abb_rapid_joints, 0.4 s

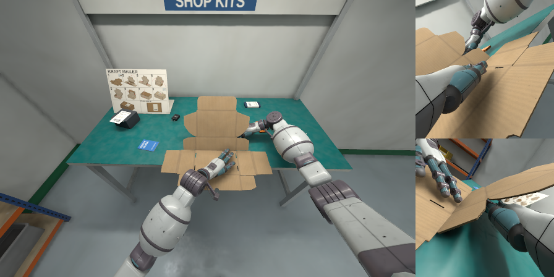R joints 59 28 -28 63 96 -77 -83, 783 -186 779, 4 37 -93, 10 92 37, 35, tips 72 128 92, 38 177 119, 6 190 126. L joints 20 13 -32 117 8 -53 3, 565 -63 759, 26 -18 -95, -79 52 -31, 35, tips 72 -128 92, 38 -177 120, 6 -190 126. Torso joints 489. Base. Head 0 48. Camera 191 0 1453, 67 0 -74, 0 -100 0
T_ROB_R: MoveAbsJ [59.0,28.1,-27.9,62.7,95.8,-77.2,-82.6], vmax, fine, tool0;
T_ROB_R: g_MoveTo 35.2;
T_ROB_R: Set_thumb [72.3,127.9,91.6];
T_ROB_R: Set_index [37.9,177.2,119.5];
T_ROB_R: Set_middle [6.0,189.7,125.6];
T_ROB_L: MoveAbsJ [20.4,13.3,-31.8,117.4,8.2,-53.4,3.4], vmax, fine, tool0;
T_ROB_L: g_MoveTo 35.2;
T_ROB_L: Set_thumb [72.5,-127.8,91.7];
T_ROB_L: Set_index [37.7,-177.3,119.7];
T_ROB_L: Set_middle [6.4,-189.5,125.9];
Set_torso [489.3];
Set_base [0.0,0.0,0.0];
Set_head [0.0,47.9];

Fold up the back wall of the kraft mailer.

T_ROB_R: MoveAbsJ [59.2,28.1,-27.8,62.3,96.6,-78.3,-83.5], vmax, fine, tool0;
T_ROB_R: g_MoveTo 34.5;
T_ROB_R: Set_thumb [71.2,128.9,91.6];
T_ROB_R: Set_index [37.8,177.2,119.5];
T_ROB_R: Set_middle [5.8,189.3,126.0];
T_ROB_L: MoveAbsJ [12.8,12.3,-33.0,120.1,-1.3,-51.0,10.4], vmax, fine, tool0;
T_ROB_L: g_MoveTo 34.9;
T_ROB_L: Set_thumb [72.7,-127.7,91.7];
T_ROB_L: Set_index [37.4,-177.1,120.3];
Set_base [0.1,0.0,0.0];
Set_head [0.0,47.8];
